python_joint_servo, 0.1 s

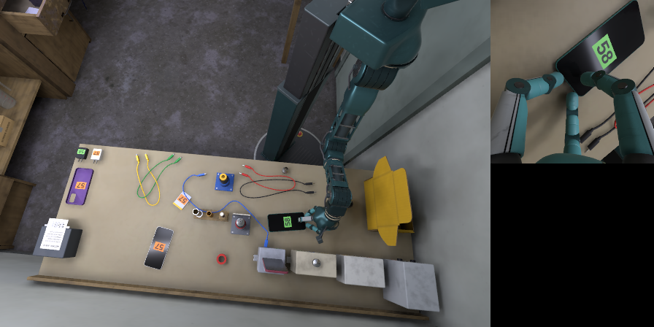R joints 57 16 108 5 -90 132, 271 -394 23, -30 -29 -91, -93 30 22, 27, tips 0 -23 153, 19 11 153, -18 10 152. Torso joints 638. Base. Camera 128 -637 1072, -20 22 -95, 72 69 1
arm.servo_j([1.003, 0.271, 1.882, 0.084, -1.574, 2.302])
arm.gripper.move(0.027)
arm.move_thumb(0.000, -0.023, 0.153)
arm.move_index(0.019, 0.011, 0.153)
arm.move_middle(-0.018, 0.010, 0.152)
torso.move(0.638)
base.move(0.000, 0.000, 0.000)

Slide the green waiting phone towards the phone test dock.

arm.servo_j([1.025, 0.268, 1.876, 0.097, -1.565, 2.279])
arm.gripper.move(0.029)
arm.move_thumb(0.000, -0.022, 0.153)
arm.move_middle(-0.022, 0.012, 0.154)
